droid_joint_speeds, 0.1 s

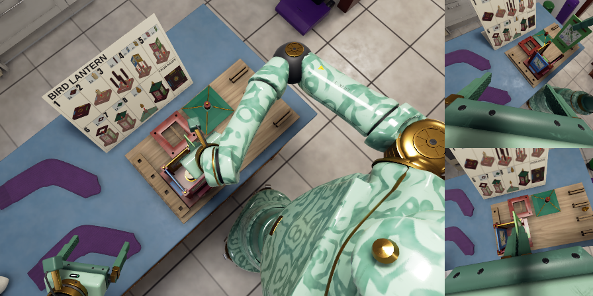R joints 78 18 -83 115 100 -136 154, 432 -51 1177, 49 -13 -86, -26 -97 0, 2. L joints 51 61 -40 104 121 -87 -7, 479 266 1217, 28 -57 -78, -90 -44 0, 110. Torso joints 512. Base. Camera 278 56 1938, 12 -19 -98, -84 -54 0

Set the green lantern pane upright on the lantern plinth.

[-0.06, 0.01, -0.02, 0.00, -0.10, 0.04, -0.04, 1.00, 0.00, 0.00, 0.00, 0.00, 0.00, 0.00, 0.00, 0.00, 0.000, 0.000, 0.000, 0.00]
